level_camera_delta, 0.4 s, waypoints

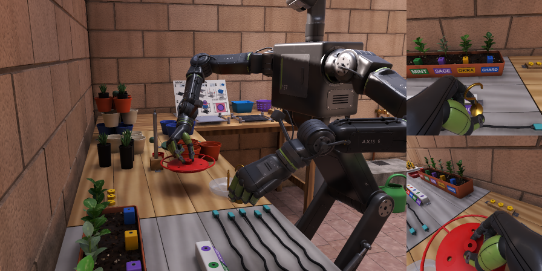R -60 360 1159, 39 77 -51, -79 -1 -62, 11, tips 16 28 124, 15 62 126, 7 45 63, -10 43 56, -22 42 51. L 85 327 758, -29 83 48, 86 0 51, 10, tips 16 -29 124, 15 -63 125, 7 -45 63, -10 -43 56, -22 -42 51. Base. Camera 469, 0 23 97, 100 0 0

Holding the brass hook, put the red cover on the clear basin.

R522486521501456500489t502521493i503479493m500500500r500499500l500500500 L500500500500500500490t501482494i503519493m500500500r500500500l501501501 B500500500
